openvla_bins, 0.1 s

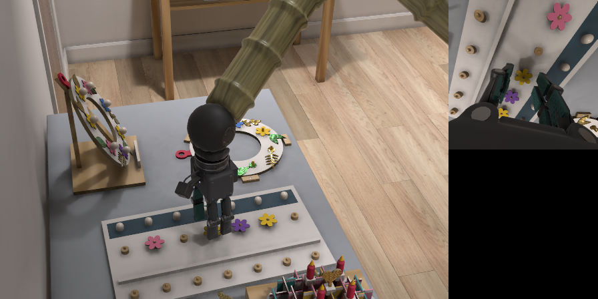R -25 141 1292, -1 78 62, -47 -55 69, 47. Camera 961, 1 -79 -62

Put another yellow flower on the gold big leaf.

128 129 129 128 128 128 108
